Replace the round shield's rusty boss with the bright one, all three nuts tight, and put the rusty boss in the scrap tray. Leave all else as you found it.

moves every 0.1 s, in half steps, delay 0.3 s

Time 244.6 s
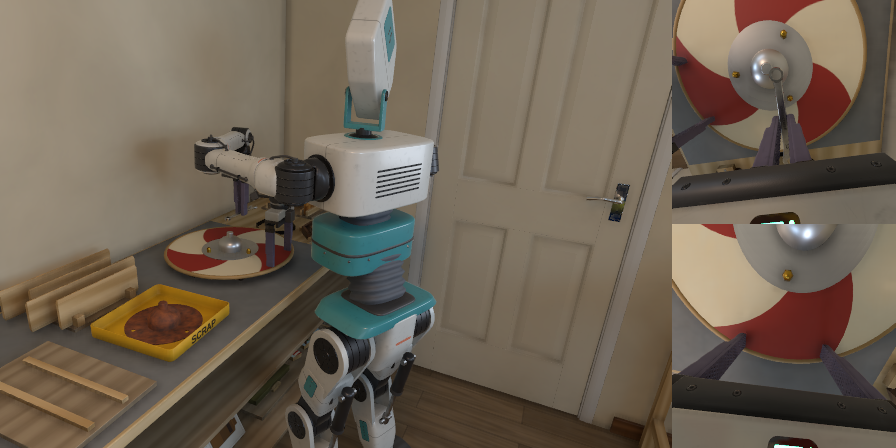C520 R460663606500600500530500596128e516593656 L424640644500600499410500543012e416573567

L498558507
L494530501
L496510501
hold
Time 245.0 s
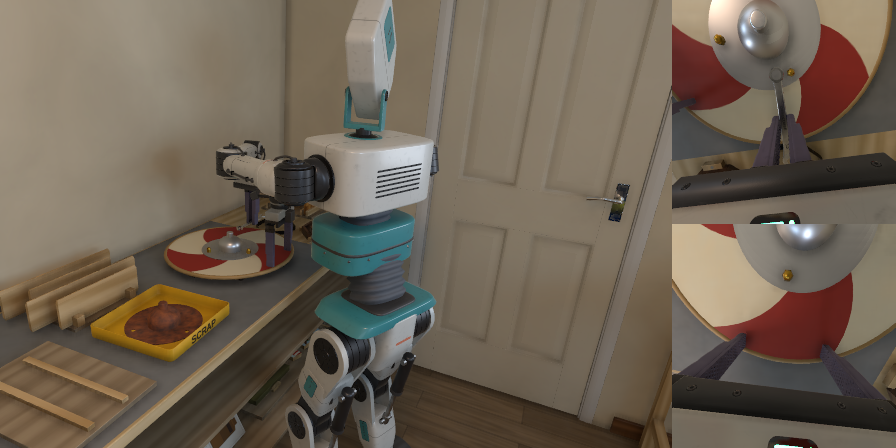C520 R460663606500600500530500596128e516593656 L430655653500600500410500543012e428581579

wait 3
L494504501
L492506502
hold
L499504502
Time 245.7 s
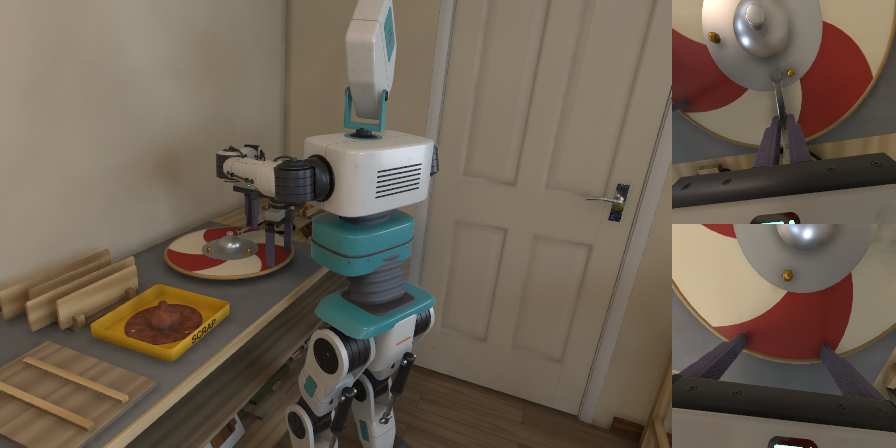C520 R460663606500600500530500596128e516593656 L429656653499600500410499543012e428581578

hold
hold
L487504507
R500540502 L476506512500502498500
L476508512
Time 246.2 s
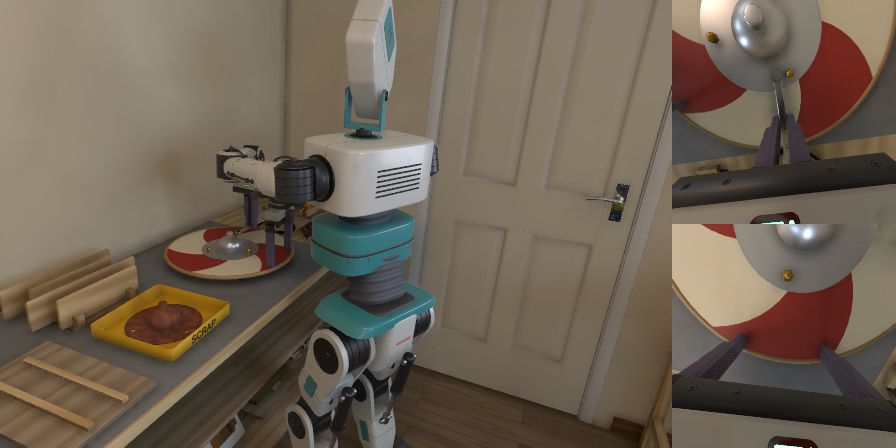C520 R460663606500600500530500596128e516593656 L429657653499600500410499543012e428581579

L480512511
R500542502 L485514508
L491516504500500502500
L497516503
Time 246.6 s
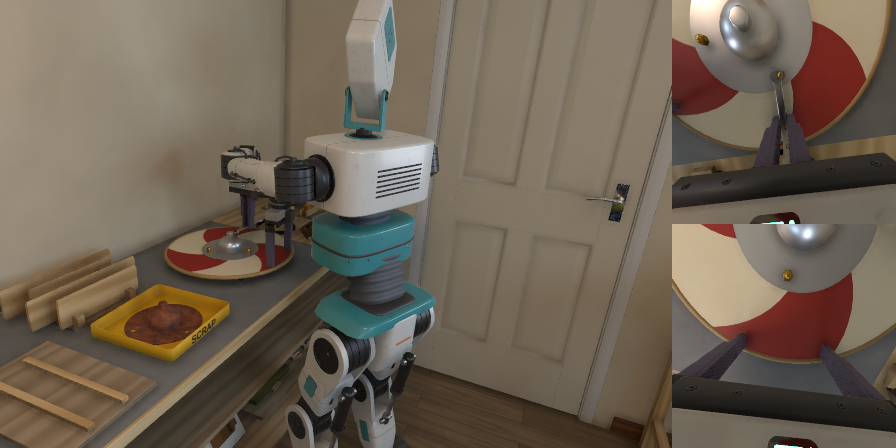C520 R460663606500600500530500596128e516593656 L425658655500600500410500544012e432582581

L499514502
L498510500
L496508501
hold
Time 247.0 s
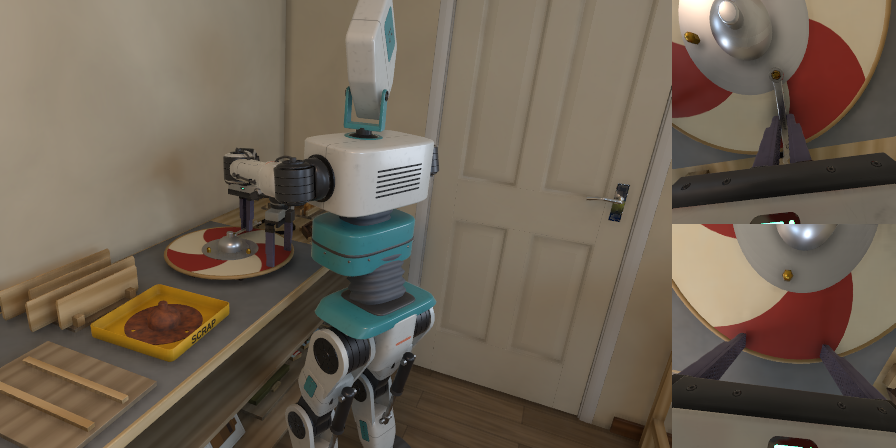C520 R460663606500600500530500596128e516593656 L425660655499600500410499544012e432583581

hold
hold
hold
L497506503
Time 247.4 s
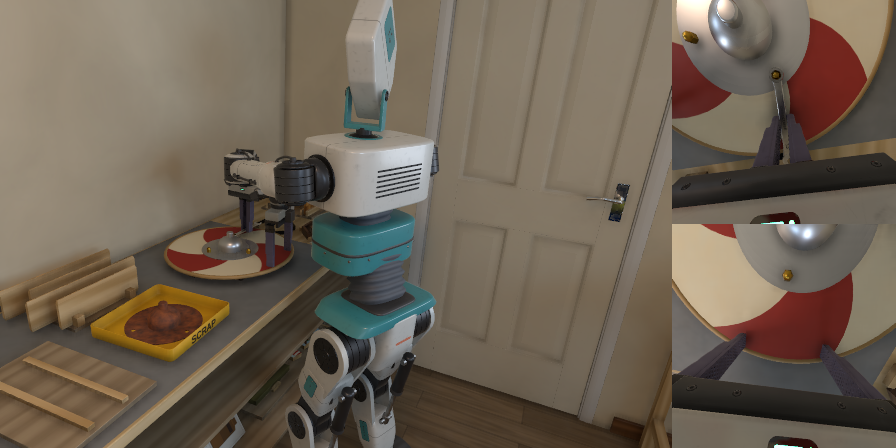C520 R460663606500600500530500596128e516593656 L425661655499600500410499544012e433584582

L497508503
L497510503
L498510500500504498500
L505506497500518498500
L514504490500532500500
L518504488500540500500
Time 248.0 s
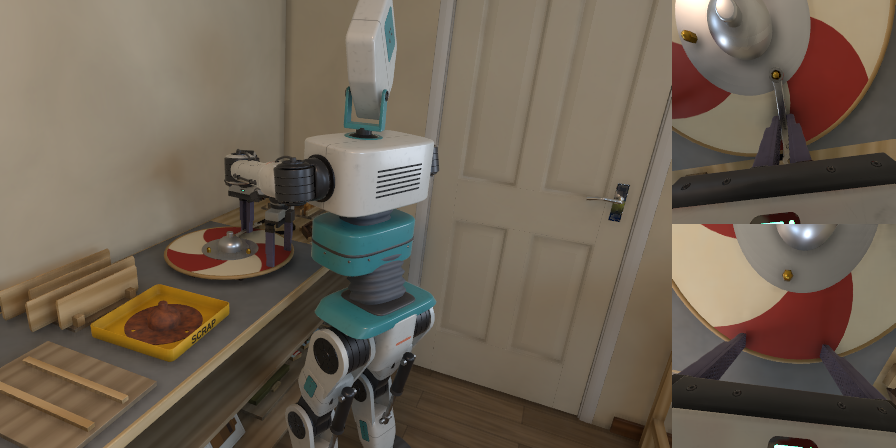C520 R460663606500600500530500596128e516593656 L425662655499600500410500544012e433585582

L519504485500544498500
L519504483497544497500
L516504482497544497500
L515504478498544499500
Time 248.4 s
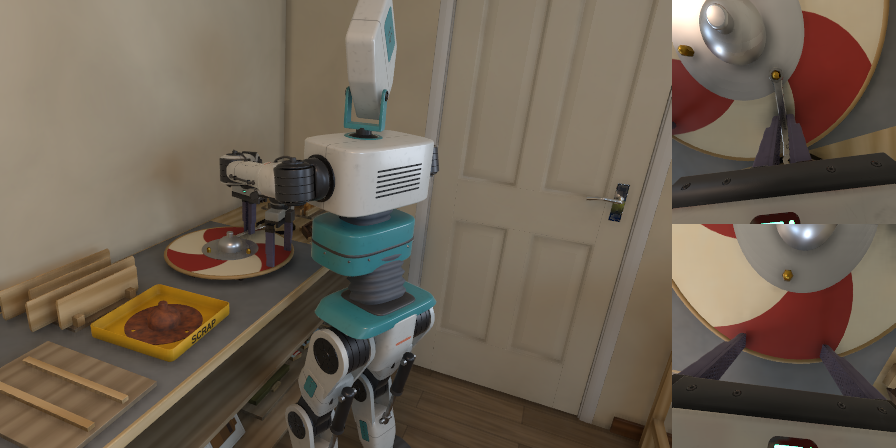C520 R460663606500600500530500596128e516593656 L428662653499600501422499562012e428584578

L513504476498546499500
L513504476498544499500
L510504475498544499500
L508504473498546499500
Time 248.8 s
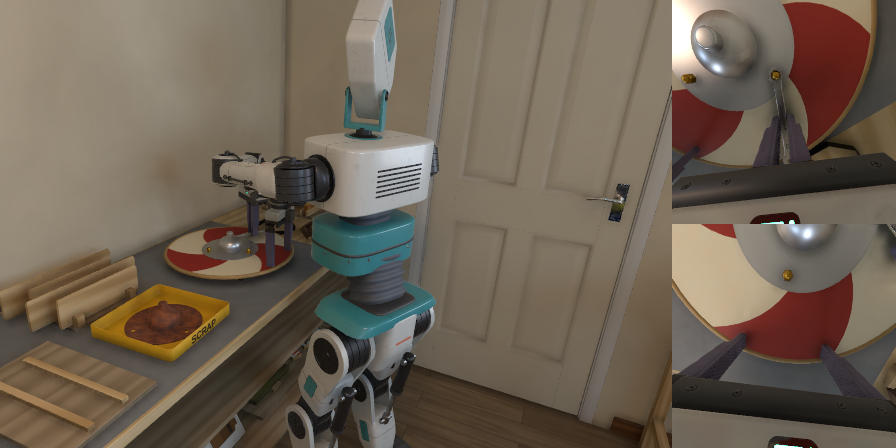C520 R460663606500600500530500596128e516593656 L431662650499600501441499580012e425584575

L506504472498546499500
L504504472496546499500
L501504471496546499500
L499504469496548501500
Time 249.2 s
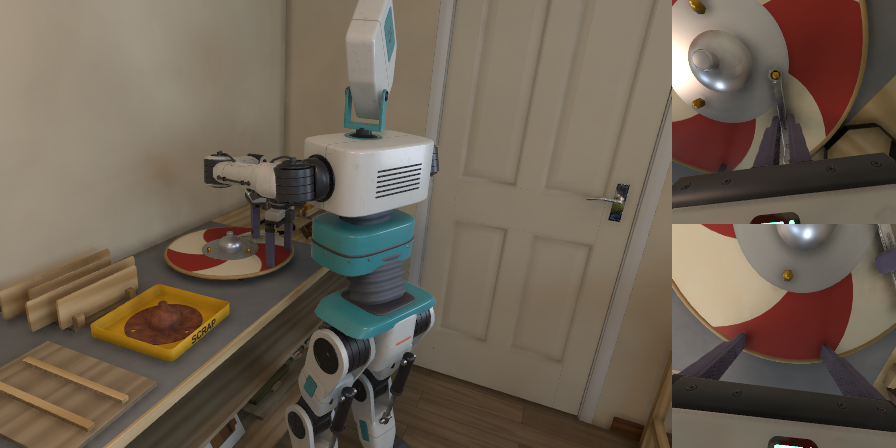C520 R460663606500600500530500596128e516593656 L434662645500600501466498594012e420584571

L497504470496548501500
L495504468496548501500
L493504469496548501500
L489504470496548501500
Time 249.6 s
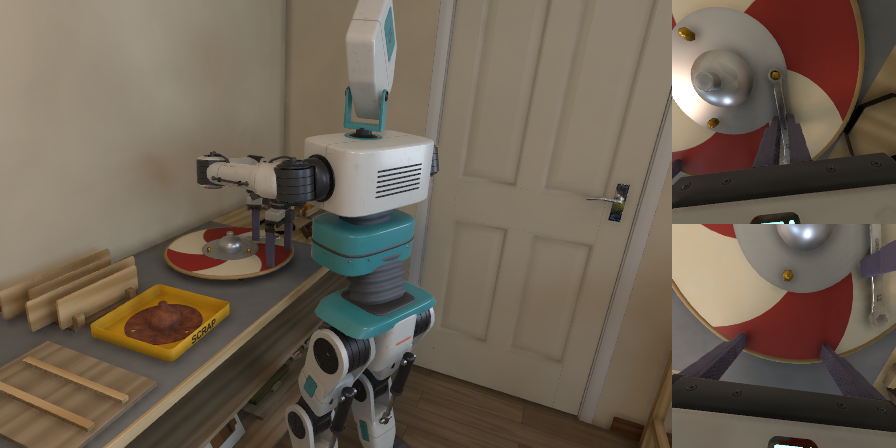C520 R460663606500600500530500596128e516593656 L435662639500600501499499600012e416583566

L487504470496548501500
L484504469496550501500
L483504471496548501500
L485504479496534501500
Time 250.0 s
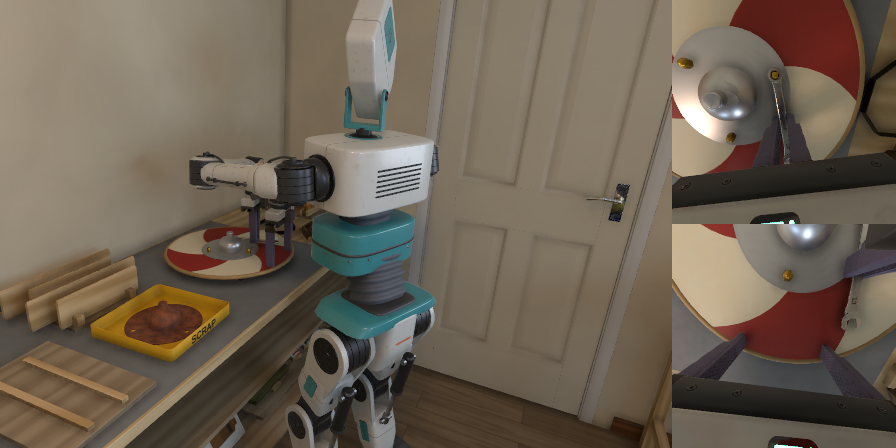C520 R460663606500600500530500596128e516593656 L435662634500600502524498597013e413583562

hold
hold
hold
L496504501496496501500
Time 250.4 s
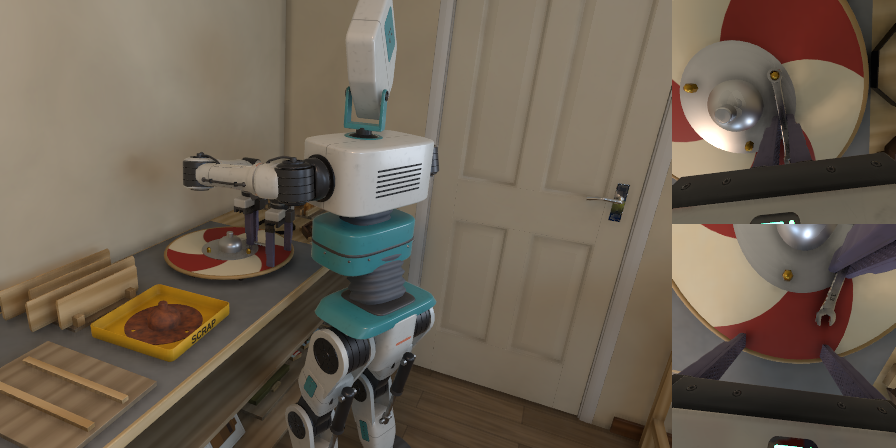C520 R460663606500600500530500596128e516593655 L433662630501600502546498589013e410583558

L500502508496482501500e510492516
L500488508498484500500
L498470507
L497446503
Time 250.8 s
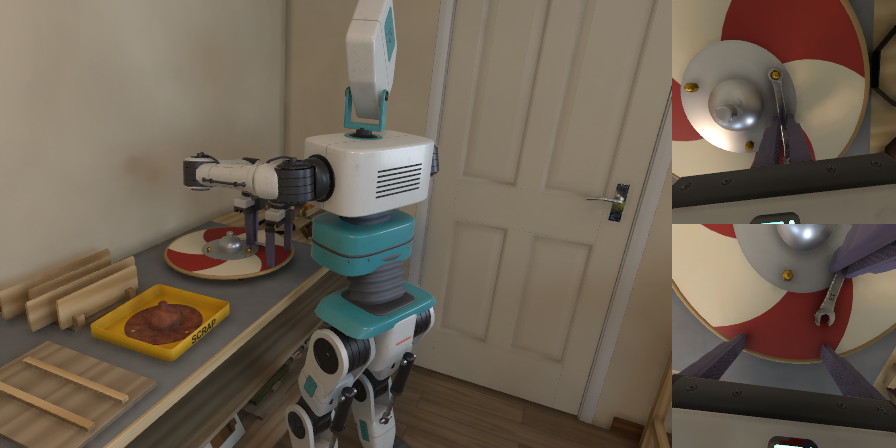C520 R460663606500600500530500596128e516593655 L434662630500600501544499590012e411583559

L489430498500504500500
L465436484500532500500
R500540502 L439456467498564499500
R500522502 L420478457498584499500
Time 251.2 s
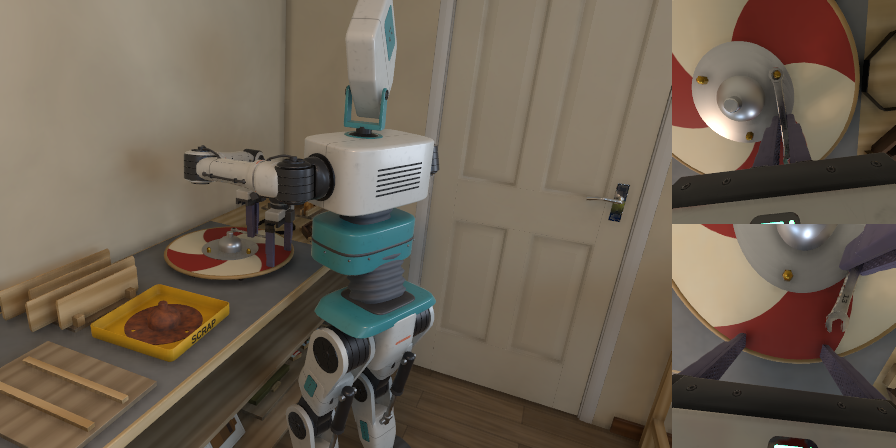C520 R460663606500600500530500596128e516593655 L434653631500600501540499592012e411578560

R501500504 L412494451500594500500
R496472517500490500500 L412500449500598500500
R490448537500476500500 L414498449500598500500
R481458566500458500500 L414500449500598500500
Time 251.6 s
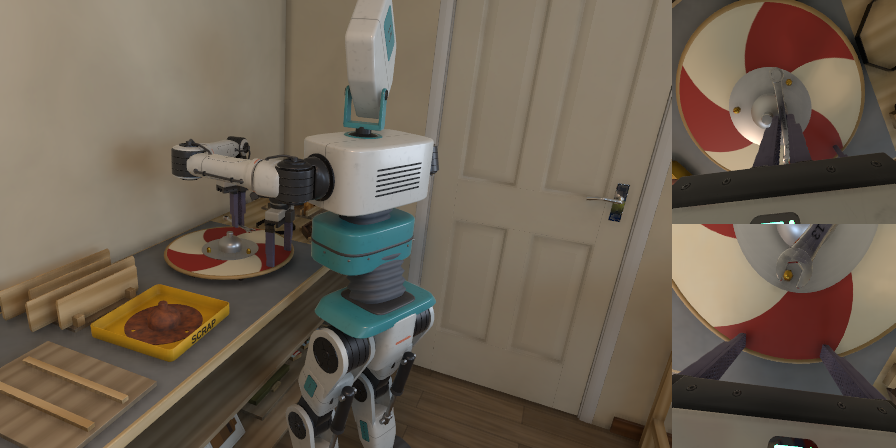C520 R460663606500600500530500596128e516593656 L421645623500600500579500562012e406573551

R474484588500444500500 L414504449500598502500
R470496598500438500500 L414506449499600502500
R465498597500436500500 L416510450498596500500
R459500594502434500500 L431530459500578500500
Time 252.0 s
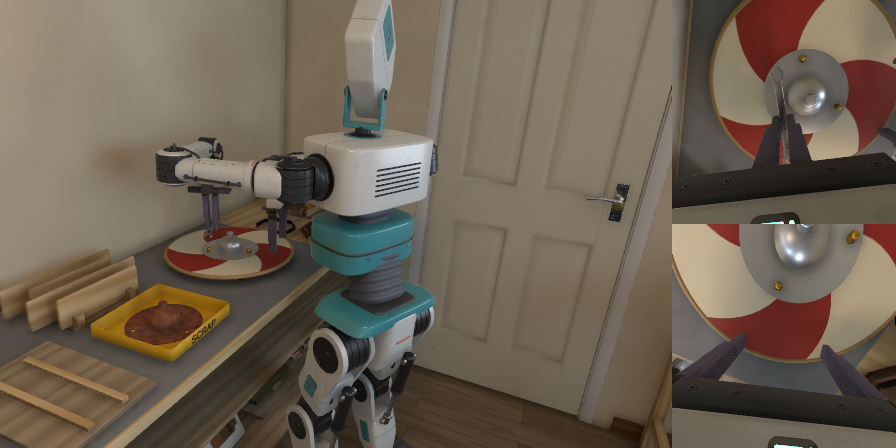C520 R456655619500600500501500600128e519587660 L399644610501600501599500484012e401574534

R452504590502434501500 L450552471500558502500
R441506580500436502500 L473556484499532502500
R434506569500440502500 L491544496
R444504548502452501500 L500526500500502500500
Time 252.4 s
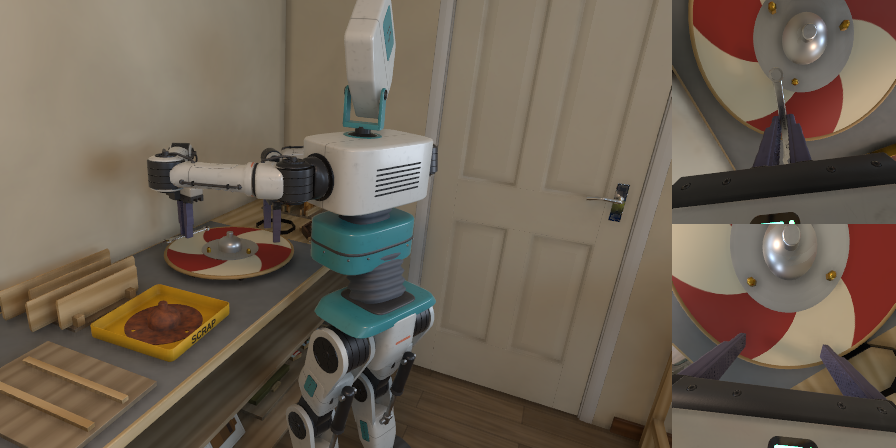C520 R448655637501600500459500591128e520585661 L385649602501600500576500435012e400575528

R460506532502468501500
R479516515502484501500
R493530504502494501500
R498534500e497510497
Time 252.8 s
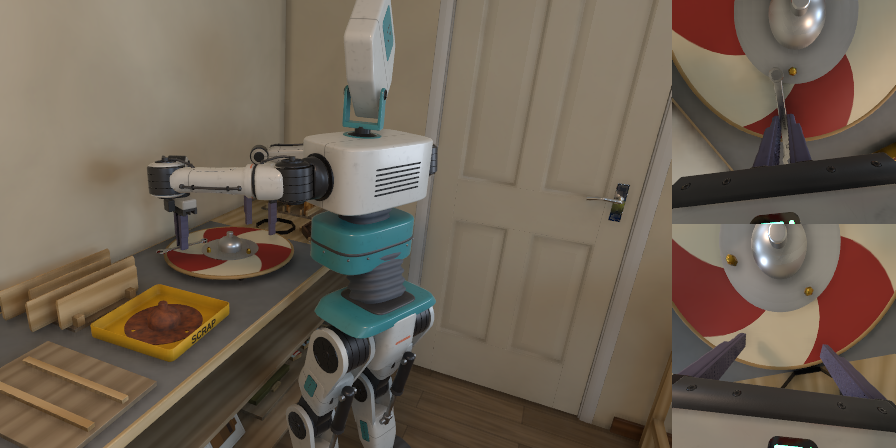C520 R436656651501600499426501567128e510584652 L383657600500600500569500428012e400579528

R500532498 Le500494500
R500522498
R500518498
R498518500
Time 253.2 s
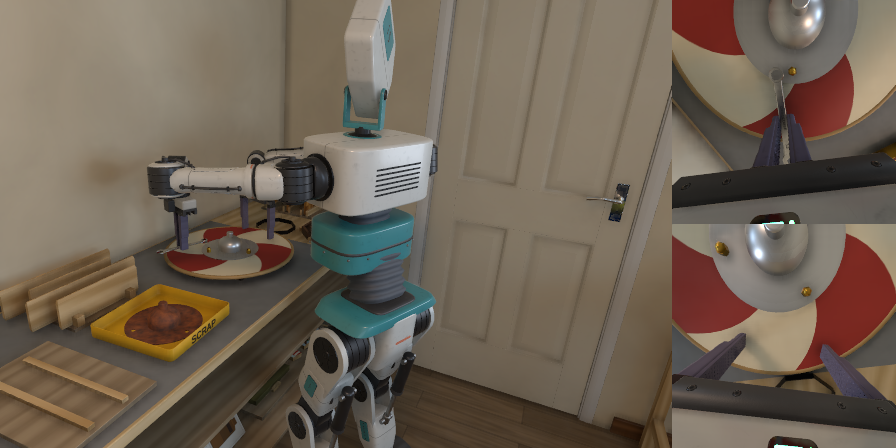C520 R435662652500600500424500565128e509586651 L383657600500600500569500428012e400579528

R498524500
R500532500
R500536500
R500538500
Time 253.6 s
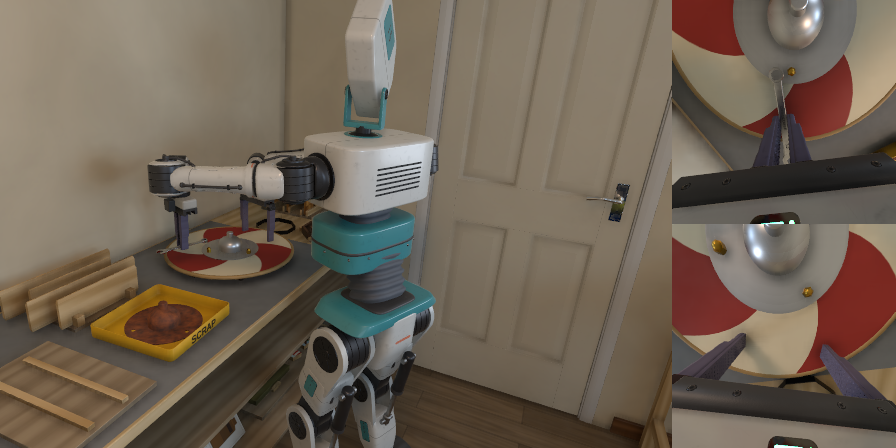C520 R435663652500600500424500565128e509587650 L383656600500600500569500428012e400578528

hold
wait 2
L507504494
R498540500 L515506486
L517510484
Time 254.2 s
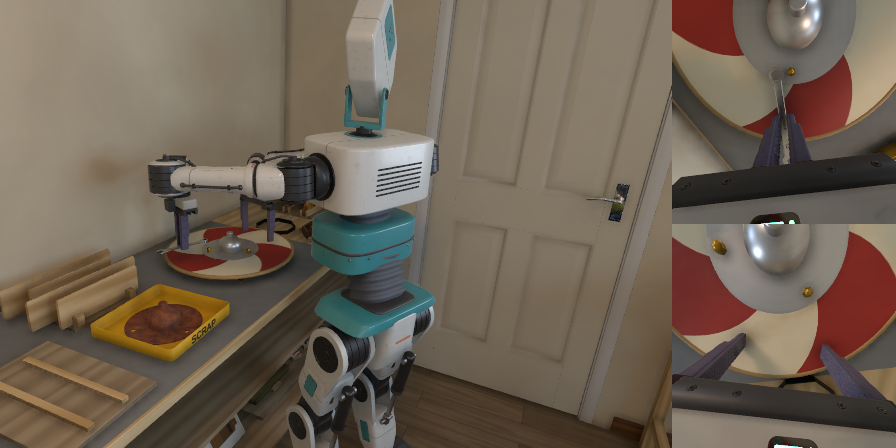C520 R435663652500600500424500565128e509587650 L383656600500600500569500428012e400578528

R498542500 L513514487
R500544500 L504516493
L498518500
L497516503
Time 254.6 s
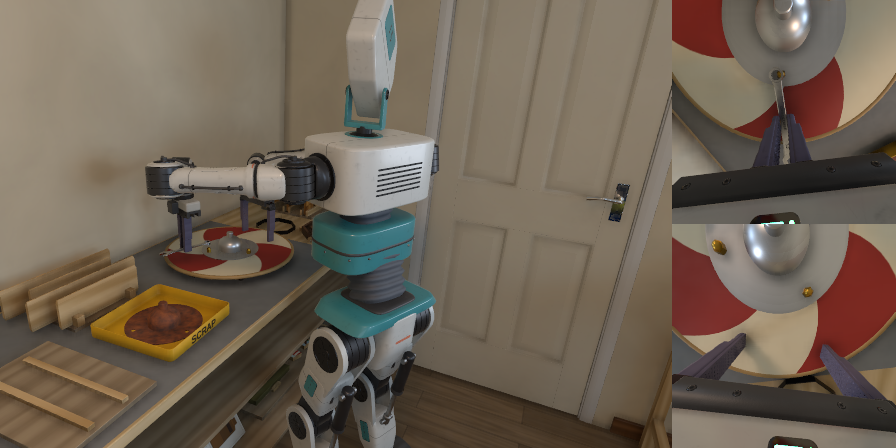C520 R435663652500600500424500565128e508587650 L387657597500600500569500428012e399579524

L497514503
L497510503
L497510503
hold
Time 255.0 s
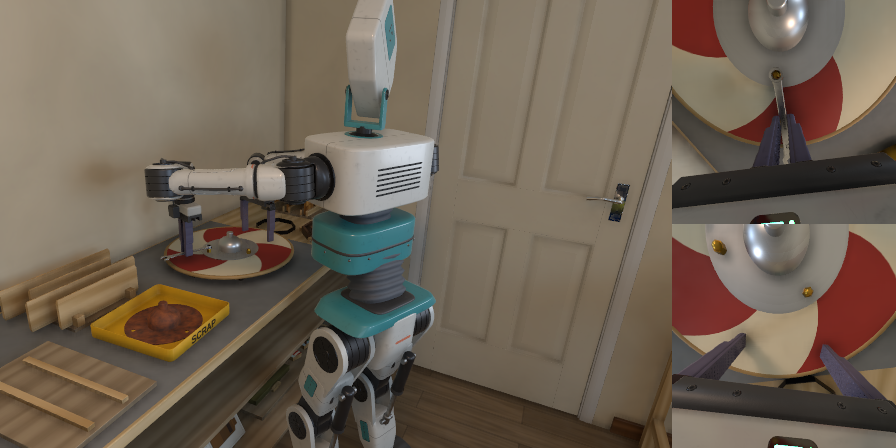C520 R435663652500600500424500565128e508587650 L388660596500600500570500428012e399580523

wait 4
L495506505
hold
hold
L495504503500500500500
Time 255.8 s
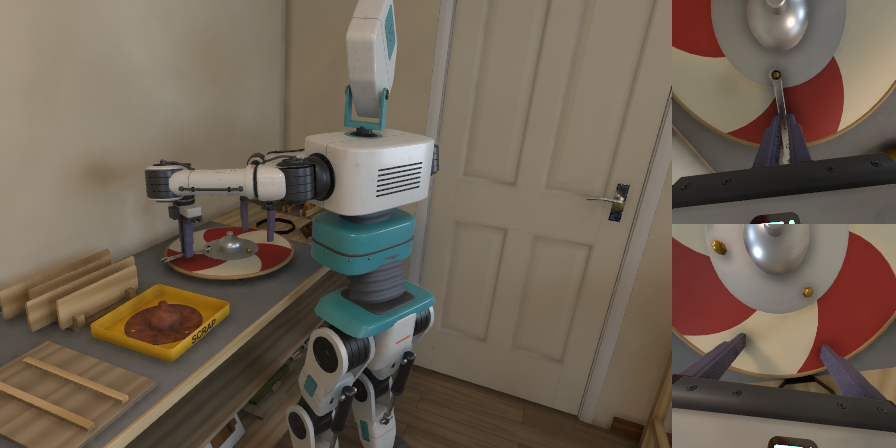C520 R435663652500600500424500565128e508587650 L388661596500600500569500428012e399580523

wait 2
L497506503
L497508503
L497510503
L495508505500502500500
L488506511500516500500
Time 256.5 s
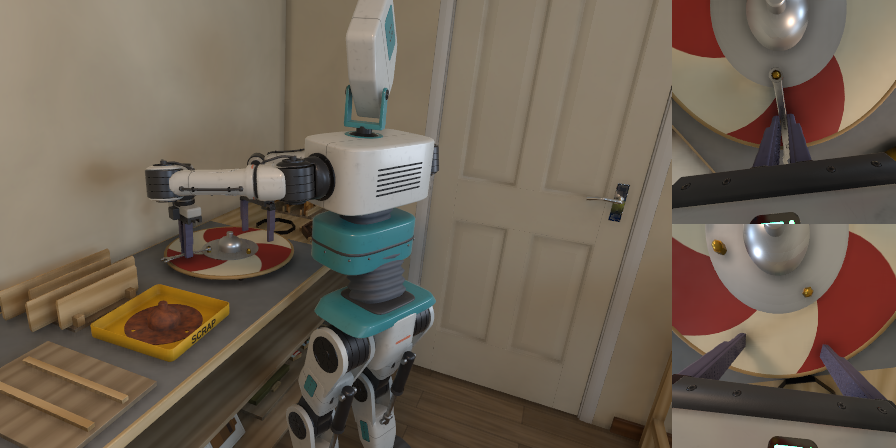C520 R435663652500600500424500565128e508587650 L388662596500600500569500428012e400580524

L482506521498530500500
L481506525498538500500
L480506527500542502500
L482506529502542501500
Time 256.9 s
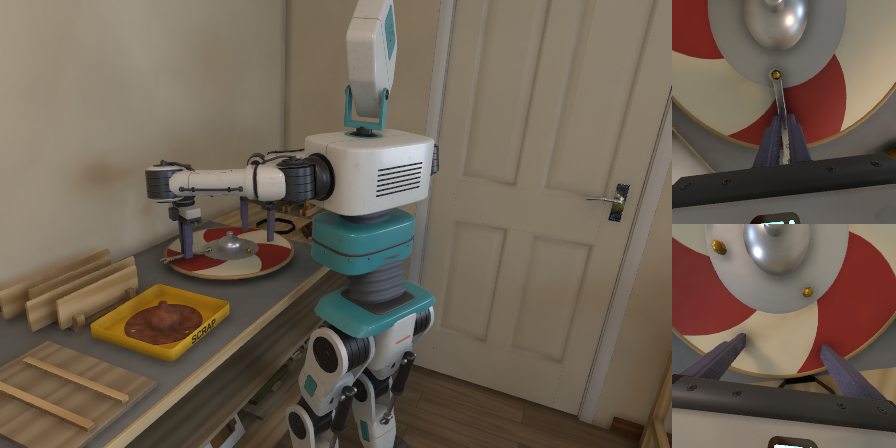C520 R435663652500600500424500565128e508587650 L387662597501600500563500423012e400581526

L485506530502544501500
L485506532502544501500
L487506532502544501500
L489506533502544501500
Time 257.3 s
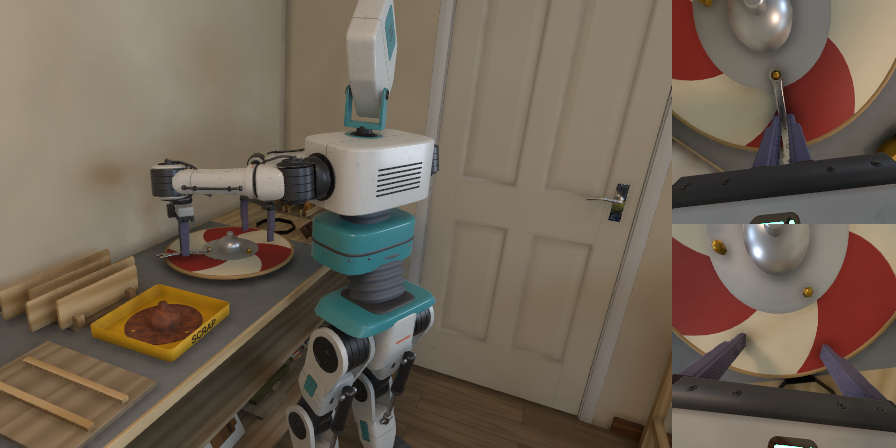C520 R435663652500600500424500565128e508587650 L384662601501600499543499410012e400581530

L492506535502546501500
L494506536502546501500
L496506536502546501500
L498506535502548501500
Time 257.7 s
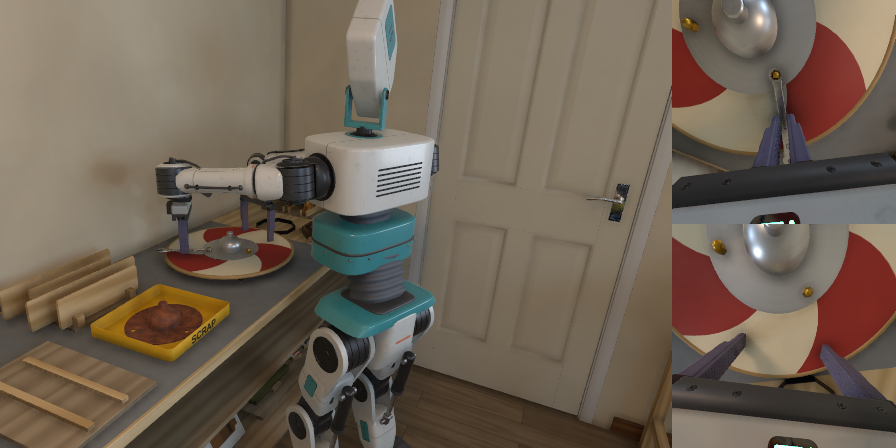C520 R435663652500600500424500565128e508587650 L383662606500600499515499401012e402582536

L501506537502548501500
L503506536502548500500
L506506535502548500500
L508504535502550501500
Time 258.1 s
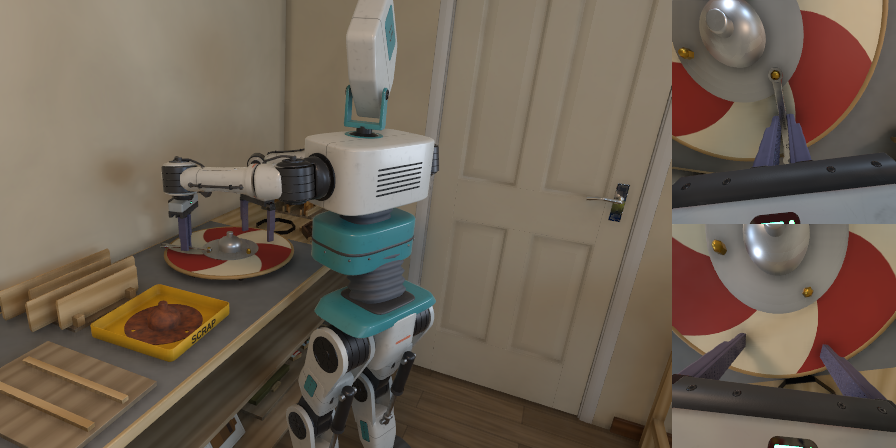C520 R435663652500600500424500565128e508587650 L383662612500600499486499401012e403582542

L510504535502550501500
L514504534502552500500
L517506535502552500500
L520506532502552500500
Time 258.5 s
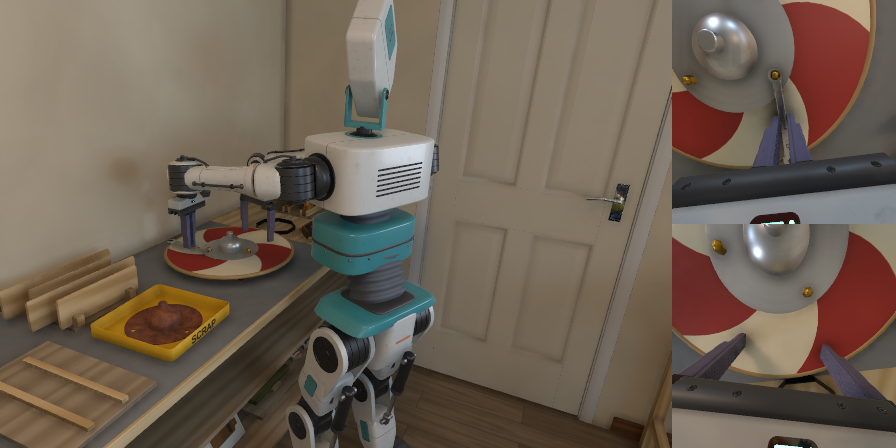C520 R435663652500600500424500565128e508587650 L384662617500600499455499411013e406583549

L520506530502550500500
L516506525502538500500
hold
hold
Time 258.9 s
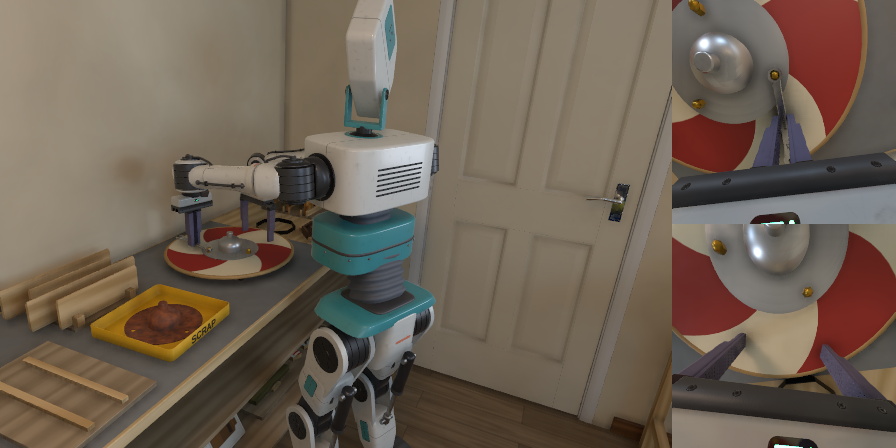C520 R435663652500600500424500565128e508587650 L387662621500600499435499424013e407583552

hold
L502506510504506499500
L497506505504496499500
L492506500502490500500
